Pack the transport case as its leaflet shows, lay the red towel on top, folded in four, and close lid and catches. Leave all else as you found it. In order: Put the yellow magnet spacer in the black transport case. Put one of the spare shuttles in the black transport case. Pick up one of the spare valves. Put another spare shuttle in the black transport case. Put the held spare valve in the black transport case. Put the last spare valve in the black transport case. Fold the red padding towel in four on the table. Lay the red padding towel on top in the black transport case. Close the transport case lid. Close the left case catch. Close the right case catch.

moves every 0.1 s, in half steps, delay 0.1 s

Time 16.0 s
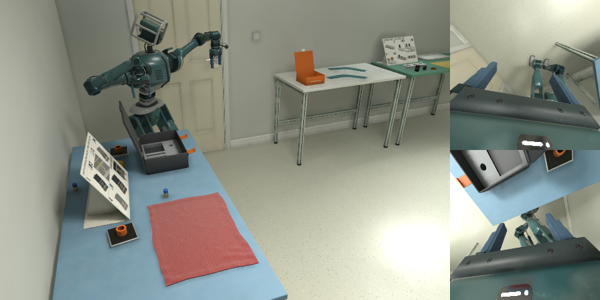C528 R365667747500600501400500492082e299646741 L478658894500600499455499411110e446621960

R408496439500536500500e416466593
R408496439498536501497e434450594
R408496439498534501500e449442590
R408496439500534500497e466436582
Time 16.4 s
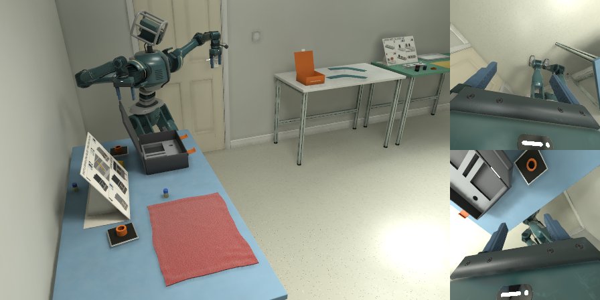C528 R345666735500600501402500519076e281639761 L478658894500600499455499411110e446621960

R406496440500536500500e482448562
R408496439498536501497
R410498439498536501500
R410502437501538502496
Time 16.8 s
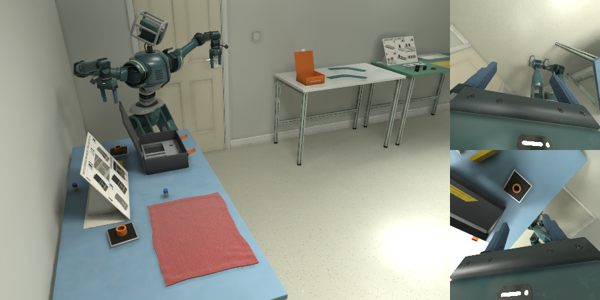C528 R326665722500600500410500543070e276629775 L478658895500600499455499411110e446621960

R418512431501542502500
R432528422500550500495
R462548418500556500500
R492566418500556500497
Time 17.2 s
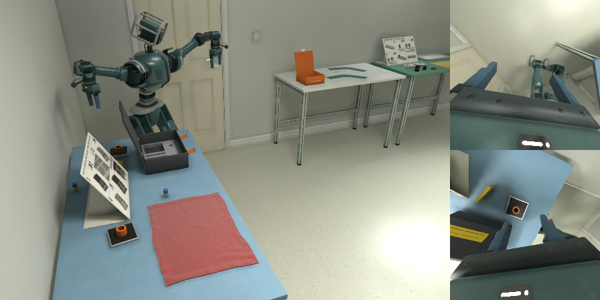C528 R308667708500600501428500569061e276627774 L478658895500600499455499411110e446621960

R522576424500554500500e528522437
R542580434500550500497e531526438
R556582442498546501500e535524439
R561584444500544500497e542524438
